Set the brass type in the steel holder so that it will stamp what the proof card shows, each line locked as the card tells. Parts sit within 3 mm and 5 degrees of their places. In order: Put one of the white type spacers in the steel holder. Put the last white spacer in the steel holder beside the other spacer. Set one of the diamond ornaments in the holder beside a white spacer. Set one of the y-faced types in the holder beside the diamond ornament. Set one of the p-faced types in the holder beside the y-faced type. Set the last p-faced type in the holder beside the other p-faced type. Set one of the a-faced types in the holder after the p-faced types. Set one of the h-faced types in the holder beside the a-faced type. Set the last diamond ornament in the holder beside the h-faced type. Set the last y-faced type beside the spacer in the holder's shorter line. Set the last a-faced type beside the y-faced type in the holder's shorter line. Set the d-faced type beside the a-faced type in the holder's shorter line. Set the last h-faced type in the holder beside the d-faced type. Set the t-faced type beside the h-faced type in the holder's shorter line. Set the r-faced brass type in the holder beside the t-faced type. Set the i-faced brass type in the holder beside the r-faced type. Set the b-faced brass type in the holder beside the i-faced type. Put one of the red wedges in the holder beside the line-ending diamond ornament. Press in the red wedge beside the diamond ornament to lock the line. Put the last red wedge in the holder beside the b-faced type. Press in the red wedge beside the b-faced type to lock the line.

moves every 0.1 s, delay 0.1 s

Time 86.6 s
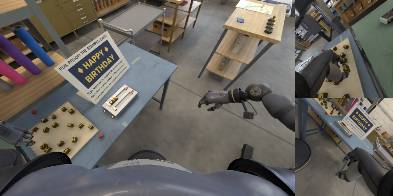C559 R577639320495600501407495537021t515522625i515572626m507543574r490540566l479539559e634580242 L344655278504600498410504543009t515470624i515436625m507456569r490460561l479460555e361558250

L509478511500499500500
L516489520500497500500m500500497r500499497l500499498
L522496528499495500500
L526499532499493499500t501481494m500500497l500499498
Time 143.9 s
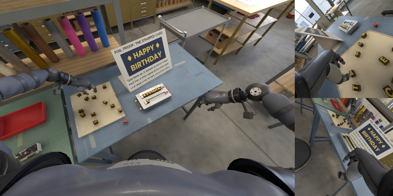C559 R577639320495600501407495537021t515522625i515572626m507543574r490540566l479539559e634580242 L406654354505600502405505469021t515478625i515428625m506456574r490460566l478461560e374567282

L499511500
L500505500
hold
hold
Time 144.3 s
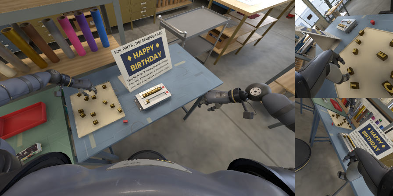C559 R577639320495600501407495537021t515522625i515572626m507543574r490540566l479539559e634580242 L406657354505600502405505470021t515478625i515428625m506456574r490460566l478461560e374569283

hold
L500500500
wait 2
L499508500
L498515499
L499518499
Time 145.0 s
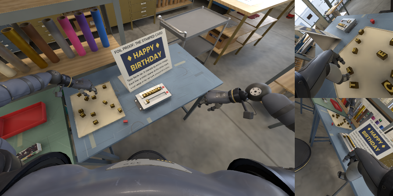C559 R577639320495600501407495537021t515522625i515572626m507543574r490540566l479539559e633580242 L405660354505600502405505470021t515478625i515428625m506456574r490460566l478461560e375571284

L499517500
L500510500
L500503500
hold
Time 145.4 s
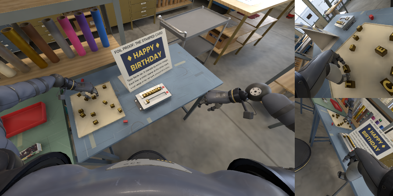C559 R577639320495600501407495537021t515522625i515572626m507543574r490540566l479539559e633580242 L405665354505600502405505470021t515478625i515428625m506456574r490460566l478461560e377574285

hold
Lt500495500i500505500
hold
Lt500495500i500505500
L500500500500501500500t500495500i500505500
Lt500495500i500505500
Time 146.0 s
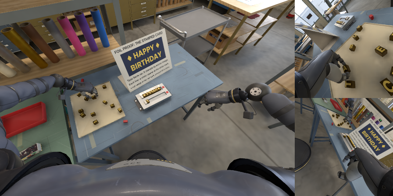C559 R577639320495600501407495537021t515522625i515572626m507543574r490540566l479539559e634580242 L405665354505600502405505470014t515473625i515433625m506456574r490460566l478461560e377574285

Lt500495500i500505500
Lt500496499i500505499
Lt501489496i502511496m500500497r500500498l501500498
Lt501482494i503518494r500500497
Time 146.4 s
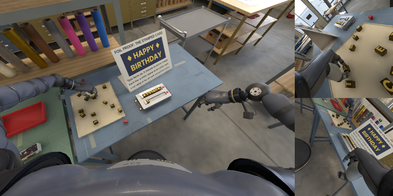C559 R577639320495600501407495537021t515522625i515572626m507543574r490540566l479539559e633580242 L405665354505600502404505471010t515471625i515436626m506456574r490460565l479461559e377574285

Li503517494m500500497r500500497l501500497
L500491500t501481494i502518494m500500497r500500497
L500475500m500500497r500500497l501500497
L501465500500499500500t502481494m500500497r500500497
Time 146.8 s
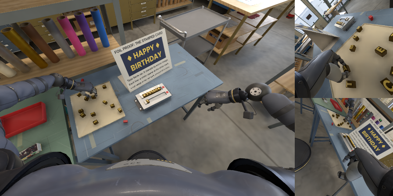C559 R577639320495600501407495537021t515522625i515572626m507543574r490540566l479539559e634580242 L405661354505600502404505471010t515471624i515436625m506456569r490460561l479461556e375571283

L503464499500498500500m500500497r500500497l500500498
L514472498500493500500m500500497r500499497l500500498
L530483497500485500500
L538493497499481500500m500500497r500499498l500499498
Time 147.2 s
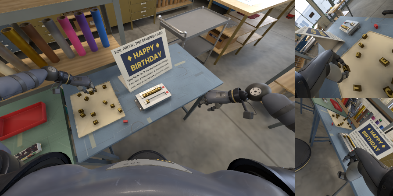C559 R577639320495600501407495537021t515522625i515572626m507543574r490540566l479539559e634580242 L412649353504600502409505460009t515470624i515436625m506456566r490459558l479461553e371565278

L534497497500482500500e498487500
L530499497500484500500
L528499498500485500500m500499498r499499499l500499499
L528500498500485500500
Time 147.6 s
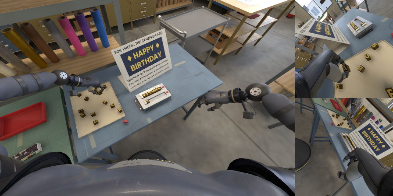C559 R577639320495600501407495537021t515522625i515572626m507543574r490540566l479539559e633580242 L425649352503600503421504439010t515470624i515436625m506456563r490459557l478459552e371560280

L525500498500486500500
L521499497500489499500
L519499497500491499500
L519500497500491500500
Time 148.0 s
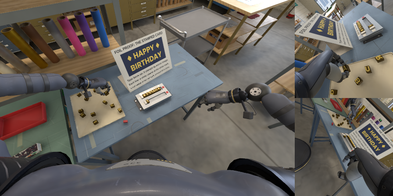C559 R577639320495600501407495537021t515522625i515572626m507543574r490540566l479539559e633580242 L435649351503600503432505426010t515470624i515436625m506455562r490458556l478459551e374554285

L518500498500490500500
L517499499500490500500
L517499499500490500500
L521500499500489500500
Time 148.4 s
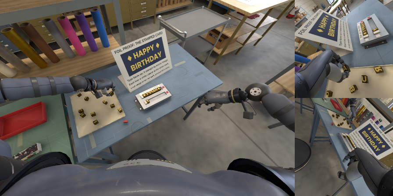C559 R577639320495600501407495537021t515522625i515572626m507543574r490540566l479539559e634580242 L443649351502600503444504417010t515470624i515436625m506455562r490458556l478459551e374562285

L537500497500481500500
L554500496501472500500
L564499495501467500500e546539539
L569499495501465500500e562537546
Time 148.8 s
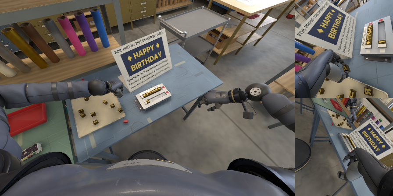C559 R577639320495600501407495537021t515522625i515572626m507543574r490540566l479539559e634580242 L463649349501600504477504403010t515470624i515436625m506455562r490458556l478459551e386575295

L570499495501464500500e577538544
L570500494500464501500e588537536
L565503493500466501500e591532525
L559507493500469501500e587522515
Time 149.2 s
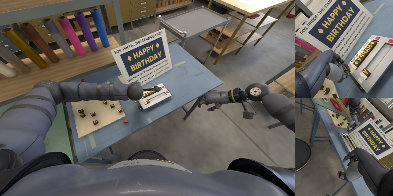C559 R577639320495600501407495537021t515522625i515572626m507543574r490540566l479539559e633580242 L489649348500600505523505403010t515470624i515436625m506455562r490458556l478459551e410587308

L542512494500478501500e564514506
L524515497500488500500
L508516499
L501511500500499500500
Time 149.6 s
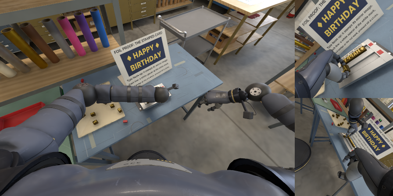C559 R577639320495600501407495537021t515522625i515572626m507543574r490540566l479539559e633580242 L504655346498600505549505413010t515470624i515436625m506455562r490458556l478459551e438596311

L499507500
hold
L501500499
hold
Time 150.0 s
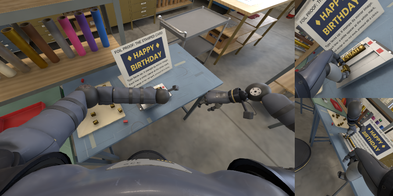C559 R577639320495600501407495537021t515522625i515572626m507543574r490540566l479539559e633580242 L504657346498600504549505413010t515470624i515436625m506455562r490458556l478459551e439597310

hold
hold
hold
L500500500500499500500
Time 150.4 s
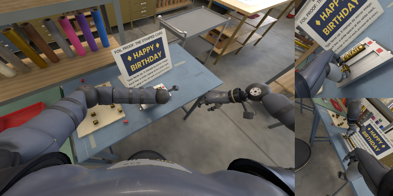C559 R577639320495600501407495537021t515522625i515572626m507543574r490540566l479539559e634580242 L504657346498600504549505413010t515470624i515436625m506455562r490458556l478459551e439597310

L501502499
L499503498
L497503498
L497504499
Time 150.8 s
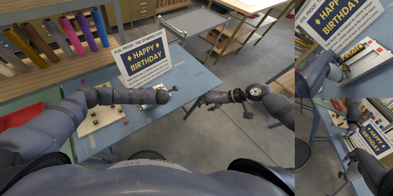C559 R577639320495600501407495537021t515522625i515572626m507543574r490540566l479539559e633580242 L504658345497600504550505413010t515470624i515436625m506455562r490458556l478459551e439597310

L498505499
L498503499
L498501499
L499501499
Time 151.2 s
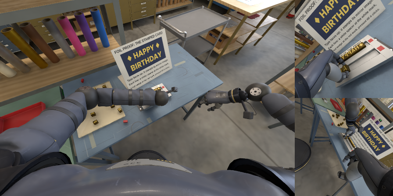C559 R577639320495600501407495537021t515522625i515572626m507543574r490540566l479539559e633580242 L503659345498600504550505413010t515470624i515436625m506455562r490458556l478459551e438598309

L499502499
hold
L500501500
hold
hold
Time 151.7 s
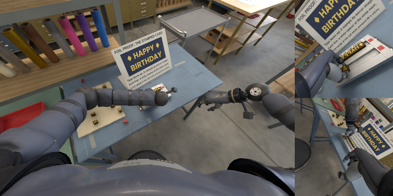C559 R577639320495600501407495537021t515522625i515572626m507543574r490540566l479539559e633580242 L503660345498600504550505413010t515470624i515436625m506455562r490458556l478459551e438598309

Lt502486496i502513496r500499500
Lt501495499i501505499
Lt500501500i500499500r500501500
Lt500502500i500498500r500501500
Lt500504500i500498500
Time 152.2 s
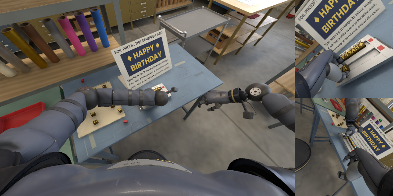C559 R577639320495600501407495537021t515522625i515572626m507543574r490540566l479539559e633580242 L503660345498600504550505413012t515471624i515433626m506455562r490459556l478459551e438598309

Lt500505500i500497500
Lt500507500i500495500m500501505r500501504l500501501
Lt500508501i500496500m500502507r500501503l501502505
Lt500507501m500501508r500501507l500501504
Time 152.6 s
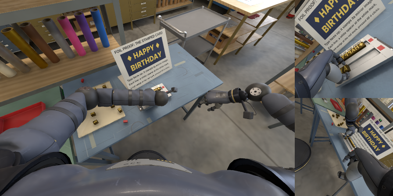C559 R577639320495600501407495537021t515522625i515572626m507543574r490540566l479539559e633580242 L503660345498600504550505413019t515476624i515429625m506456567r490460559l478460553e438598309

Lt500506501m500500506
L499499499m500500505r500500504l500500502
L499490499m500500502r500500502
L499479500t500501500m500500502r500500502
